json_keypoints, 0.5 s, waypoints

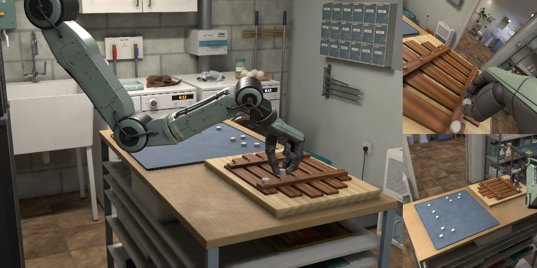R 669 -250 86, 0 1 -100, 100 7 0, 13, tips 20 39 149, 31 71 150, 8 71 150, -13 52 67. Base. Camera 27 -1492 568, 30 92 -27, 95 -31 0
{"arm": {"points": [669.5, -250.7, 206.5, 652.8, -251.2, 86.5, 685.7, -248.8, 86.5], "thumb": [19.6, 38.9, 148.8], "index": [31.1, 71.2, 150.0], "middle": [8.0, 71.0, 149.8], "ring": [-13.4, 51.5, 67.3]}, "base": [0.0, 0.0, 0.000]}

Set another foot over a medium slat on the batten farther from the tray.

{"arm": {"points": [669.1, -249.0, 201.8, 659.1, -249.8, 81.8, 679.1, -248.4, 81.8], "thumb": [20.6, 49.8, 145.9], "index": [29.9, 66.0, 148.3], "middle": [7.9, 67.0, 148.3], "ring": [-13.4, 50.7, 67.8]}}
